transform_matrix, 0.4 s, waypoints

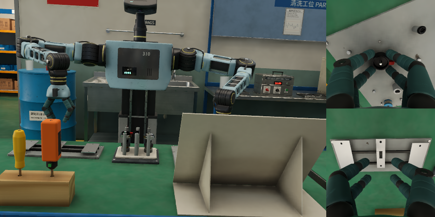R 389 -293 126, 0 0 -100, 0 100 0, 39, tips 18 -28 131, 19 27 131, -19 27 131, -19 -27 131. L 395 357 18, 0 0 -100, 94 -35 0, 19, tips 19 17 131, 19 -18 131, -19 -17 131, -19 18 131. Base. Camera 1563 62 415, -98 4 -19, 4 100 5
right matrix: -1.000 0.003 -0.001 0.389 0.003 1.000 0.002 -0.293 0.001 0.002 -1.000 0.126; gripper: 0.039; thumb: 0.018 -0.028 0.131; index: 0.019 0.027 0.131; middle: -0.019 0.027 0.131; ring: -0.019 -0.027 0.131
left matrix: 0.349 0.937 -0.002 0.395 0.937 -0.349 -0.001 0.357 -0.001 -0.001 -1.000 0.018; gripper: 0.019; thumb: 0.019 0.017 0.131; index: 0.019 -0.018 0.131; middle: -0.019 -0.017 0.131; ring: -0.019 0.018 0.131
base: 0.000 0.000 0.000

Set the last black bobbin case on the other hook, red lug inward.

right matrix: -1.000 0.003 -0.001 0.389 0.003 1.000 0.003 -0.293 0.001 0.003 -1.000 0.126; thumb: 0.019 -0.028 0.131; index: 0.019 0.028 0.131; middle: -0.019 0.028 0.131
left gripper: 0.012; thumb: 0.019 0.015 0.132; index: 0.019 -0.012 0.131; ring: -0.019 0.013 0.131
